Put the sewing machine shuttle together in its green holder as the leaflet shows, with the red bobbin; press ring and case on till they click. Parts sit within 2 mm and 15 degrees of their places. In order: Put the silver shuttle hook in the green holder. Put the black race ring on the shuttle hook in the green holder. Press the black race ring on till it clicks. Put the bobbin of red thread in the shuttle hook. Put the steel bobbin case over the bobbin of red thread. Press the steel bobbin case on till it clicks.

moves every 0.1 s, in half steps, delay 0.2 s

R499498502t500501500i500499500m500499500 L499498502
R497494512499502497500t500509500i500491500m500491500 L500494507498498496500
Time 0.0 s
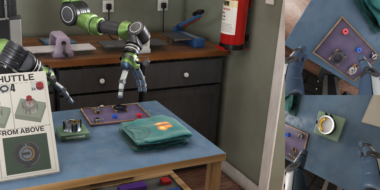C519 R428640613530596500433521429126t500425646i512574647m488574647e343578664 L495640669508598484443492418126t500575645i512426647m488426647e430577742

R492488531499506494500t500512500i500488500m500488500 L505488515496496492500
R486482558498512492500t500511500i500489500m500489500 L511478531491490485500
R479474587500518488500t500510499i500490499m500490499 L519468548488486478500
R475472608500520486500t500511500i500489500m500489500 L523464563484482473500
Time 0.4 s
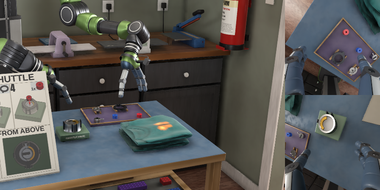C519 R428639615531595499432522430111t500435646i512564647m488564647e342579665 L495639670511598483444492417126t500575645i512426647m488426647e429577743

R473472618501522484500t500511500i500489500m500489500 L529464572482482469500
R473474621501522484500t500512500i500488500m500488500 L530468575482482469500
R473476621501520484500t500511500i500489500m500489500 L533472574480482468500
R473480621501520484500t500511500i500489500m500489500 L529480565483484472500
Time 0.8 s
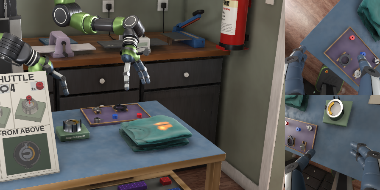C519 R425635631537593495426526438086t500447646i512551647m488551647e329581679 L500634679526593476451492413126t500575645i512426647m488426647e420580750

R473482621501520484500t500511500i500488500m500488500 L525486553485486476500
R474486609503518485500t500512500i500488500m500488500 L515492536489490483500
R477488590503516485500t500512500i500488500m500488500 L507494522
R484492561t500512500i500488500m500488500
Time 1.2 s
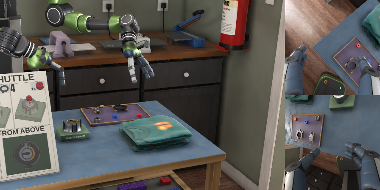C519 R421632650544589491422533447060t500461646i512538647m488538647e312579691 L505631689542586471457490410126t500575645i512426647m488426647e411581756

R491496535t500502499i500498499m500498499 L501498503
R497498515501502496500t500511497i500492498m500492498
Rt500505500i500495500m500495500
Rt500509498i500493499m500493499
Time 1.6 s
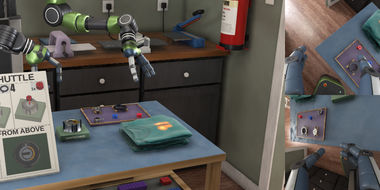C519 R419630660548587489421537451039t500471645i512527646m488527646e301576693 L506630691545584470458490410126t500575645i512426647m488426647e409581757

Rt500518494i500485496m500485496
R496498502500500500500t500503500i500498500m500498500
Rt500509497i500492498m500492498
Rt500490504i500507503m500507503
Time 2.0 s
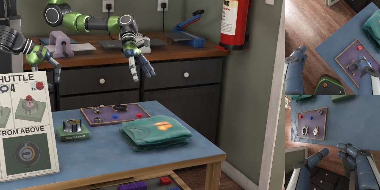C519 R419631660549587489421538452013t500486642i512516644m488516644e300576693 L506630691545584470458490410126t500575645i512426647m488426647e409581757

L496496502
Ri500506502m500506502
hold
hold
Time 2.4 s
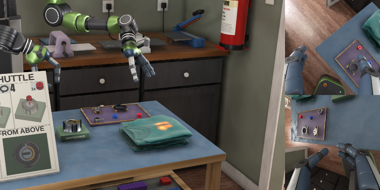C519 R419630660548587489421538452023t500480645i512520646m488520646e300576694 L506630691545584470458490410126t500575645i512426647m488426647e409581757

hold
B502504498
B506515492
R502500501 B511530485
B516542480
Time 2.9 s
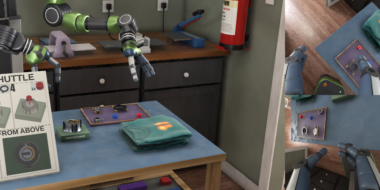C519 R419630660549587489421538452026t500478645i512521647m488521647e301576694 L506630691545584470458490410126t500575645i512426647m488426647e409581757

B519550476
B520553474
B519550475
B516541480
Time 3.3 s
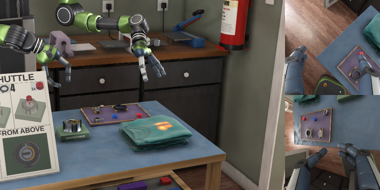C519 R431630664548587486419538456026t500478645i512521647m488521647e315576703 L519630689543584467453490412126t500575645i512426647m488426647e426581760

B512529486
B506514492
hold
hold
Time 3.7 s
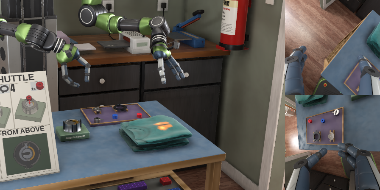C519 R446631667546587483416537461026t500478645i512521647m488521647e331576714 L536631687540584465448489415126t500575645i512426647m488426647e446581764

hold
hold
hold
hold
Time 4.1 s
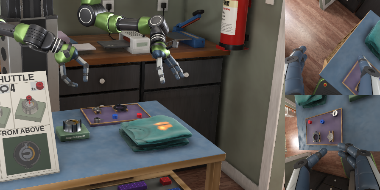C519 R444630666547587483416538462026t500478645i512521647m488521647e331576714 L534629685541584465447490416126t500575645i512426647m488426647e446581763

hold
hold
hold
R499494502502500505500
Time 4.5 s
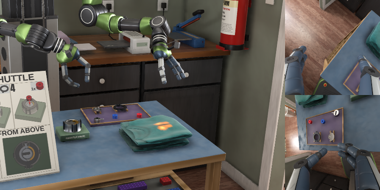C519 R446631666547587483416538462026t500478645i512521647m488521647e332576714 L535630686540584465447490416126t500575645i512426647m488426647e447581763

R507490499505500513500
R529486492506500525500
R546486484508500533500
R562496477509502540500
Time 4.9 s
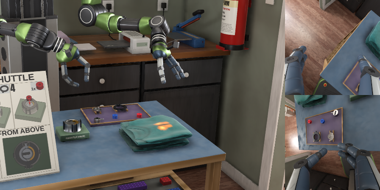C519 R445630666545588484415536462026t500478645i512521647m488521647e333577713 L535630686541584465447490416126t500575645i512426647m488426647e447581763

R570514474510502543500
R565534476510502543500
R554552482508502542500
R537566487508502542500
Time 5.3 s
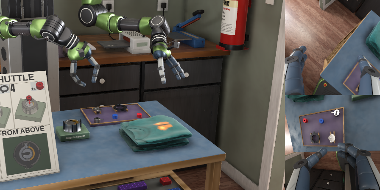C519 R454630663526596488409521464026t500478645i512521647m488521647e346580703 L535630686541584465447490416126t500575645i512426647m488426647e447581763

R526572493509502540500
R516568495509502536500
R508556497506500528500
R503536499505500518500
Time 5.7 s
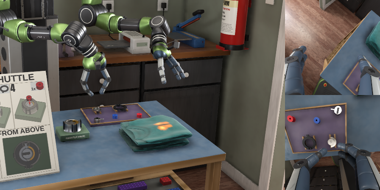C519 R461640660503600493406501465026t500478645i512521647m488521647e364581695 L535630686541584465447490416126t500575645i512426647m488426647e447581763

hold
hold
hold
hold
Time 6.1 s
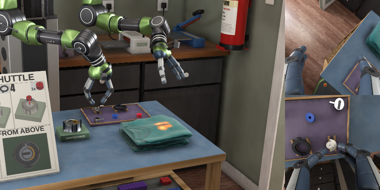C519 R462647660490599496407490465026t500478645i512521647m488521647e372579691 L535630686541584465447490416126t500575645i512426647m488426647e447581763

hold
hold
R500510500
R502520501
R502526501
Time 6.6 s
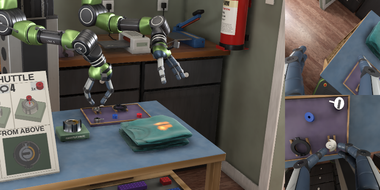C519 R462647660490599496407490465026t500478645i512521647m488521647e372579691 L535630686541584465447490416126t500575645i512426647m488426647e447581763

R502524501
R500520500
R497514501
R497508501
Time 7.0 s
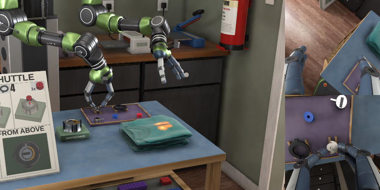C519 R462651660490599497407490465026t500478645i512521647m488521647e373579691 L535630686541584465447490416126t500575645i512426647m488426647e447581763

hold
hold
hold
hold
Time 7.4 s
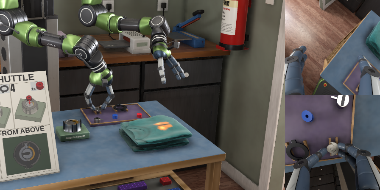C519 R462653660490599497407490465026t500478645i512521647m488521647e374579690 L535630686541584465447490416126t500575645i512426647m488426647e447581763

hold
hold
R497498501
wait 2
Rt500505500i500495500m500495500
hold
Rt500505500i500495500m500495500
Rt500505500i500495500m500495500
R497500501t500505500i500494500m500495500
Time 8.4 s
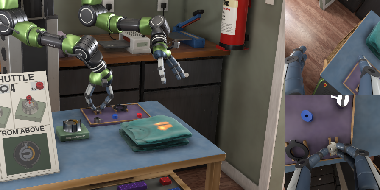C519 R462653660490599496407490465019t500482645i512518647m488518647e374579691 L535630686541584465447490416126t500575645i512426647m488426647e447581763

Rt500505500i500494500m500494500
Rt500502499i500498499m500498499
Rt500505498i500496498m500496498
R497500501t500506497i500495497m500495497
R497494501i500495498m500495498
R497486501
R497478501
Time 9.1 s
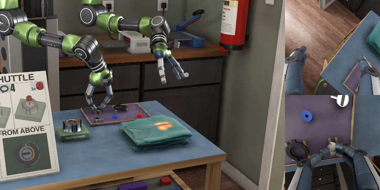C519 R462653660490599496407490465015t500484646i512516647m488515647e374579691 L535630686541584465447490416126t500575645i512426647m488426647e447581763

R497472501
R497470501
R497474501
hold
